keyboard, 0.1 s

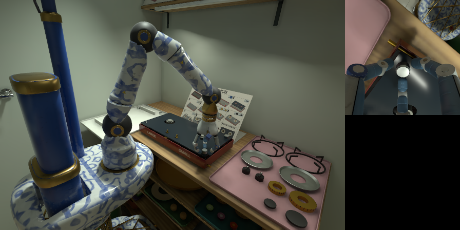R 165 439 664, 1 100 0, -78 1 63, 35, tips 0 -25 147, 22 13 146, -22 13 146. Base. Camera 527, 2 38 92, 100 -4 0

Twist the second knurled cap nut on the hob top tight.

> f1 q12 x13 thumb 0 5 0 index -5 -3 0 middle 5 -2 0
